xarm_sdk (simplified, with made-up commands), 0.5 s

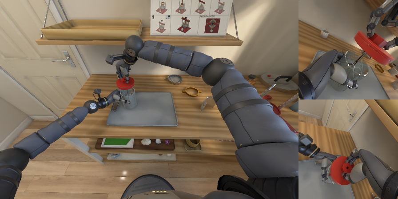R 615 57 222, 0 0 -100, 82 58 0, 31, tips 15 24 124, 24 69 125, 7 70 125, -10 43 55, -22 42 51. L 615 58 85, 1 -94 -34, -100 -1 0, 88, tips 15 6 124, 21 -97 126, 4 -97 125, -13 -96 122, -28 -93 108. Camera 129 -11 551, 68 -10 -72, -15 -99 0
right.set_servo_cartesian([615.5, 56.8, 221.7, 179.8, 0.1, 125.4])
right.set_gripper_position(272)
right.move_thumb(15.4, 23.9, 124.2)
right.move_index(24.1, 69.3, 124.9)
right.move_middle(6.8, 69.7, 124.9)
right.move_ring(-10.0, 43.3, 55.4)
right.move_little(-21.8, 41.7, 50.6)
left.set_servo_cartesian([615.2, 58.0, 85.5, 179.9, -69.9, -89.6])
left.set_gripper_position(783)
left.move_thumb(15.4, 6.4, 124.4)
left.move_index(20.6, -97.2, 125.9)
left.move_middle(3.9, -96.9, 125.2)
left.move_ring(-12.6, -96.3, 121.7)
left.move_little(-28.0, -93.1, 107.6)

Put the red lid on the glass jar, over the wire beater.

right.set_servo_cartesian([614.5, 55.2, 196.2, 179.8, 0.1, 125.4])
right.set_gripper_position(139)
right.move_thumb(18.3, 56.5, 112.2)
right.move_index(21.7, 52.8, 120.2)
right.move_middle(5.9, 52.0, 118.1)
right.move_ring(-10.1, 43.6, 55.3)
right.move_little(-21.4, 41.7, 50.6)
left.set_servo_cartesian([615.7, 58.0, 85.6, 179.6, -69.9, -89.2])
left.set_gripper_position(651)
left.move_thumb(15.9, -28.9, 126.4)
left.move_index(20.6, -81.5, 127.8)
left.move_middle(4.1, -80.9, 124.2)
left.move_ring(-12.3, -90.3, 122.3)
left.move_little(-28.0, -93.0, 107.7)
